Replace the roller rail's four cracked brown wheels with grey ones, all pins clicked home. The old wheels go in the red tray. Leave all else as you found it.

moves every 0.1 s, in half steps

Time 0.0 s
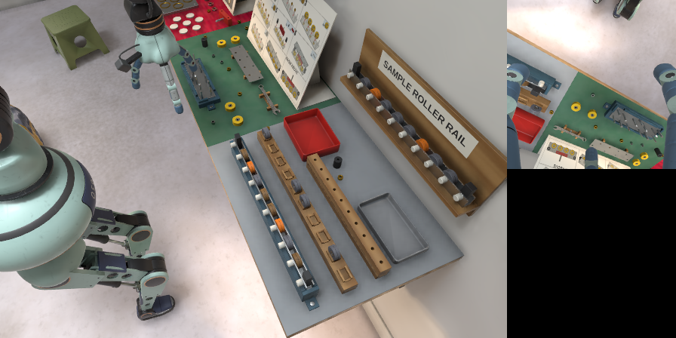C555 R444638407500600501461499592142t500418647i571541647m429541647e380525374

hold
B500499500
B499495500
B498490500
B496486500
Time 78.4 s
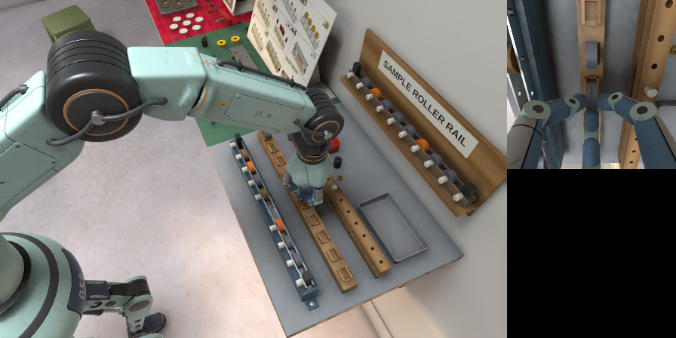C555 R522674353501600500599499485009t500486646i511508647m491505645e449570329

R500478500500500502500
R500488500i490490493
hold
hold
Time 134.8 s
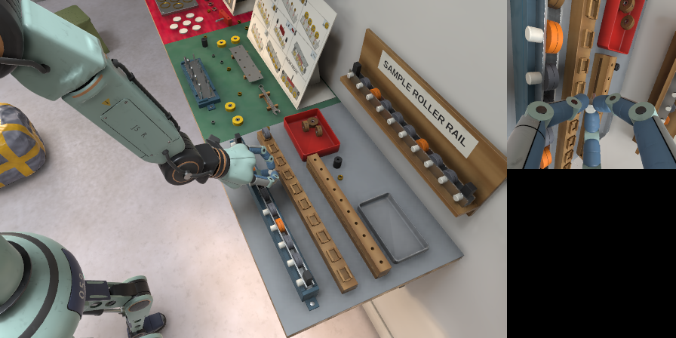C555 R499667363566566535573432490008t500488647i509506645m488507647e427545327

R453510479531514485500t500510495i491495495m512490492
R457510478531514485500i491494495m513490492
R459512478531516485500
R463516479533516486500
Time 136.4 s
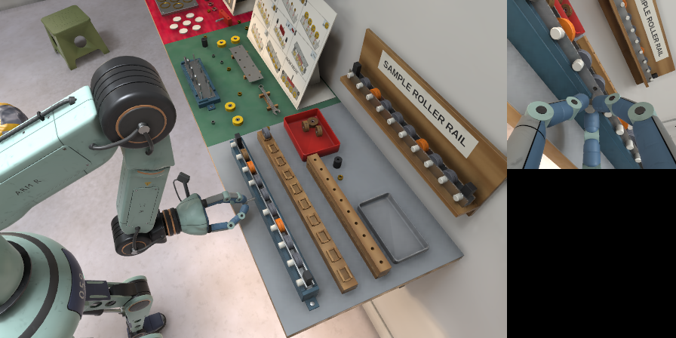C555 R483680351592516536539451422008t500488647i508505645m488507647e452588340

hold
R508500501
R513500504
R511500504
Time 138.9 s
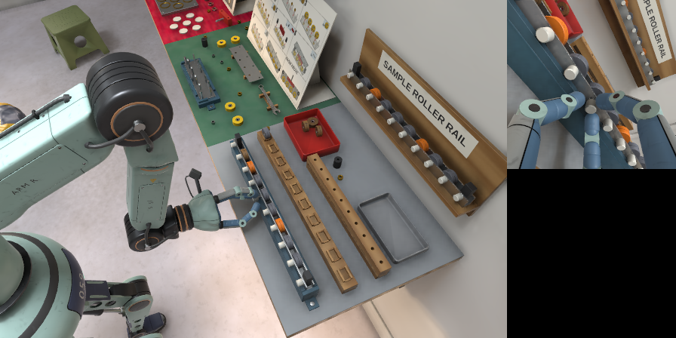C555 R490680353592516536539451422018t500482647i512507645m484510647e452586339

R485500495t500503500i499499502m504497500
R481500491t500505498i498499499m505496497
R483500491t500505500i498499501m504497500
R491500494t500505500i496498500m504497500
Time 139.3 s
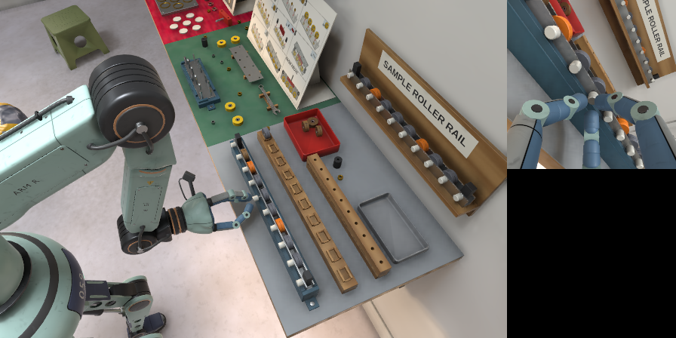C555 R486680351592516536539451422011t500486646i511506646m488507646e452587339

Ri498499501m502499501
R506500501t500505500i496498500m504498500
R513500504t500505500i496498500m504498500
R517500507t500505500i496497500m504498500
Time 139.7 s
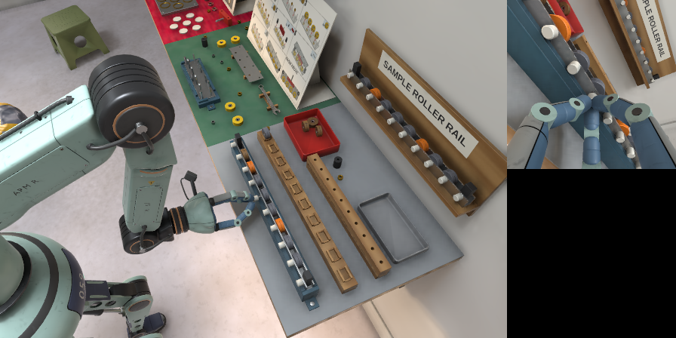C555 R488680352592516536539451422001t500492647i507505647m492505647e452587339

R517500507t500505500i496497500m504497500
R517500507t500502499i498498499m502499499
R519500507t500505497i494496496m507496496
R519500507t500506496i493496495m508496495
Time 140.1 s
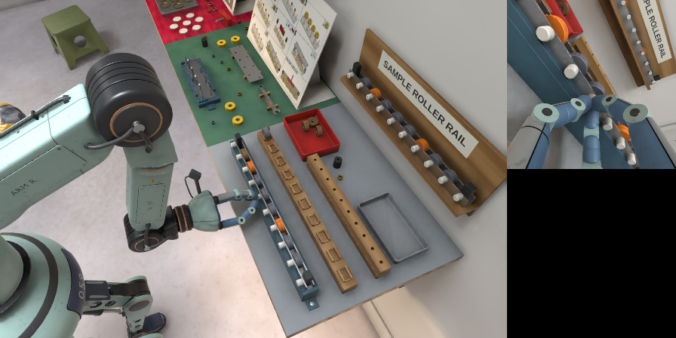C555 R490680353592516536539451422000t500492647i507504647m492504647e452586339

R515500507t500507496i492495495m509495495
Rt500507497
Ri492495496m508495496
hold
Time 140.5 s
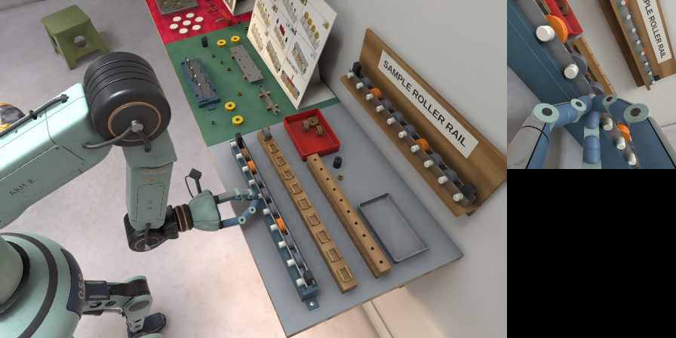C555 R490680353592516536539451422000t500493646i507504647m493504647e452585339

Rt500508497i490494495m510494495
R511502504t500508496i490494494m510494494
R498498502t500503497i494496496m506496496
R482494501t500495499i503501498m498501498
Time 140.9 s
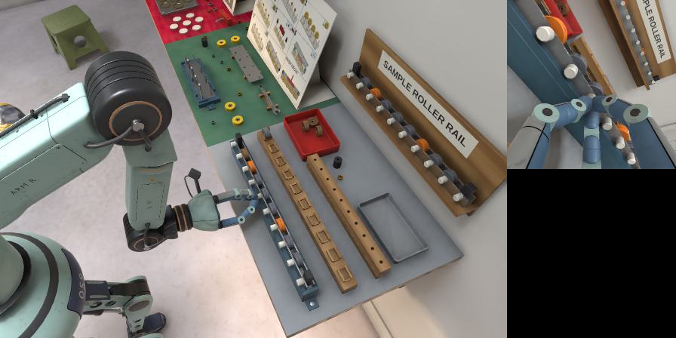C555 R489679353592516536539451422000t500493646i506504646m493504647e452585339

R467494523t500489500i509504500m492504500
R463494550t500490501i509505501m492505501
R464498575
R464500587
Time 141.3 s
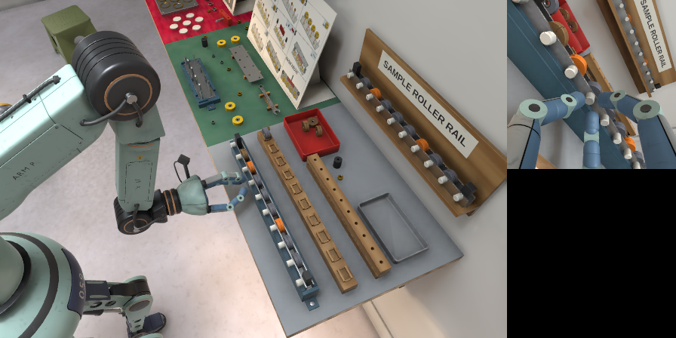C555 R482678365592516536539450422018t500483647i515508647m486508647e445584350

R466500585t500499500
R470500576
R477500563
R483500548
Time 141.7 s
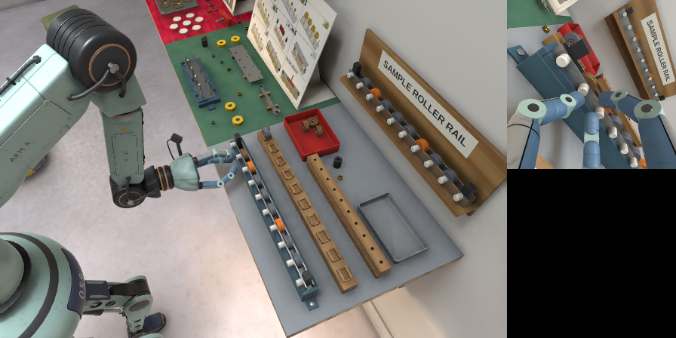C555 R476679380592516536539450422019t500482647i515509647m485509647e433583365

R489500526
hold
hold
hold
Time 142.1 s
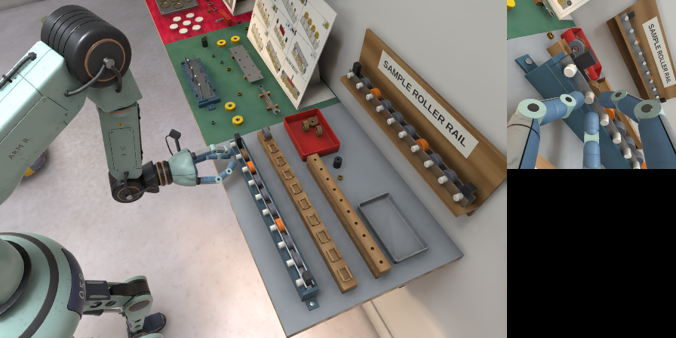C555 R475679382592516536539450422019t500482647i515509647m485509647e430583367

R513498504
R526496511
R530498512
R525500509t500501500i499499500m501499500
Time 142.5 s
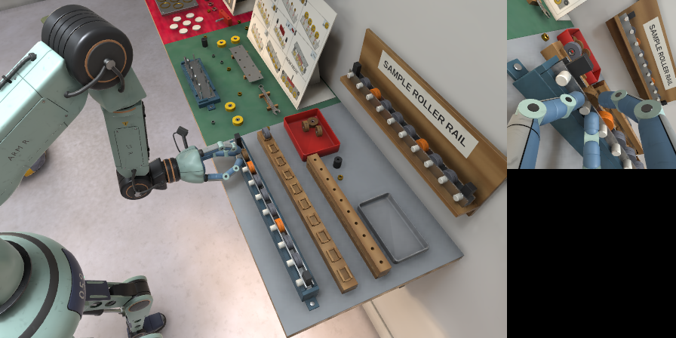C555 R480678384592516536539450422019t500482647i515509647m486509646e432582365

R513508506t500504498i495497497m506497497
R509512506t500509496i488493494m511493494
R509514504t500516492i480488487m519487487
R508512503t500517491i478488485m522484484
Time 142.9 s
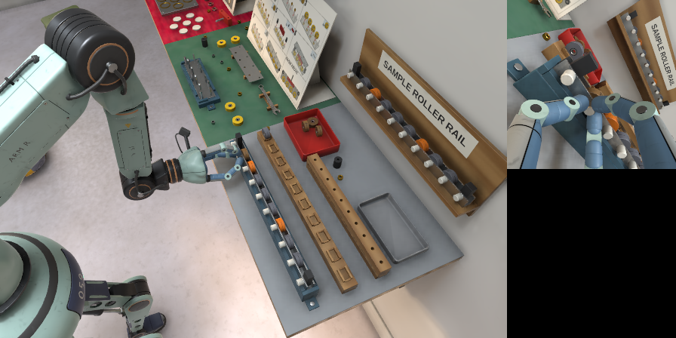C555 R480680385592515536539451422007t500488644i508504643m491510644e433583365

Ri482490487
Rm519482485
Rt500514492
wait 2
R504508499
R500508498i482491487m518481485
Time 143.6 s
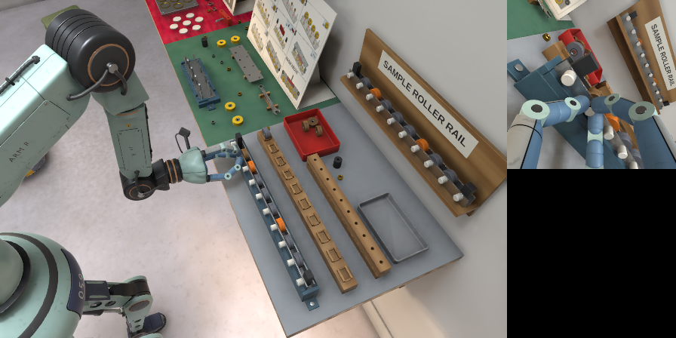C555 R480680385592515536539451422006t500489644i507504643m492510644e433584365

R497508495
R493508495m518480485
R491508494
R489508494
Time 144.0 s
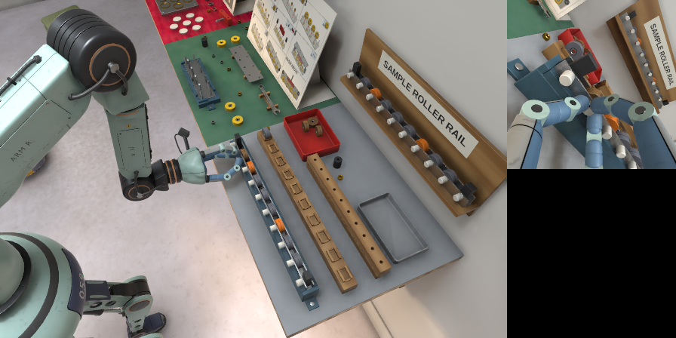C555 R480680384592515536538451422005t500489644i506504642m491509644e432584366

R487508494
R483508493i483492488m519480484
R481506493
R483504493t500511494i487494492m515485488
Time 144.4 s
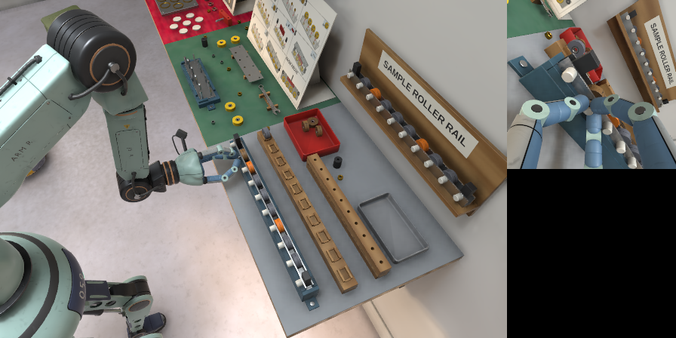C555 R478680384592515536539451422005t500488644i506504642m490509645e432584366

R489504496t500504498i496498498m506495497
R496504497t500500499i501501500m499501500
R498504498t500498499i503502500m497502500
Rt500496500i504503500m496502500
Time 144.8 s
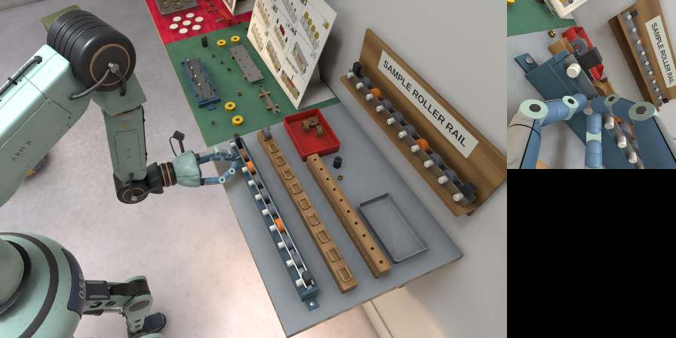C555 R477681383592516536539450422009t500486645i507505643m489510645e432585367

Rt500497500
Ri502501500m498501500
hold
hold
